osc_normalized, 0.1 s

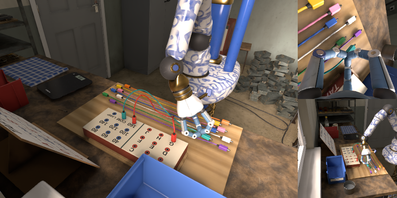R 468 186 50, 2 56 -83, 88 39 28, 2, tips 0 -10 131, 6 4 130, -8 6 132. Base. Camera 968 263 521, -71 -41 -58, -52 85 3

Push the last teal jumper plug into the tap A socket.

[0.028, -0.017, 0.098, -0.038, 0.008, -0.022, 1.00, 0.000, 0.007, 0.004, 0.000, 0.000, 0.000, 0.007, -0.002, -0.001, 0.000, 0.000, 0.000]
